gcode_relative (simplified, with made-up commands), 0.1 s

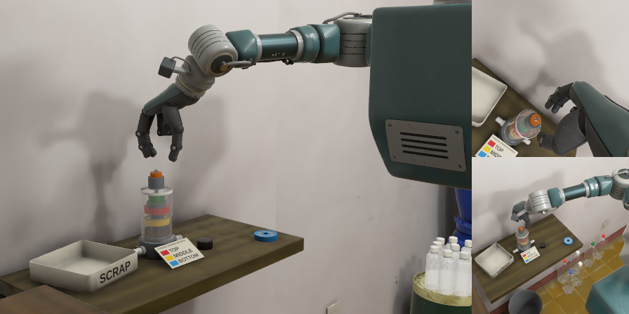R 587 83 201, 4 0 -100, 98 19 4, 41, tips 15 19 124, 24 75 125, 6 75 125, -10 40 66, -21 39 59. Base. Camera -334 798 412, 70 -69 -19, -70 -71 0

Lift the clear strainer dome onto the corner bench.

G91 G1 X1.5 Y1.5 Z-1.7 A-0.5 B-0.1 C1.5 S41.0
